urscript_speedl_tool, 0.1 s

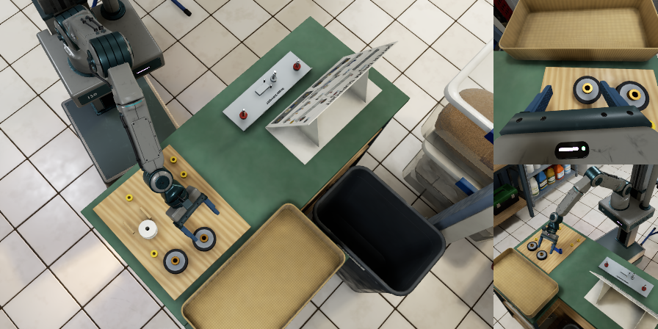R -76 1394 310, 56 72 -42, -61 1 -79, 94. Base. Camera 1486, 4 94 34, 100 -4 0

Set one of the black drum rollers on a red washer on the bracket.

speedl(in_tool([-0.026, 0.052, 0.058, 0.00, 0.00, 0.00]), a=5)
rq_move(38)
set_base([0.000, 0.000, 0.00])
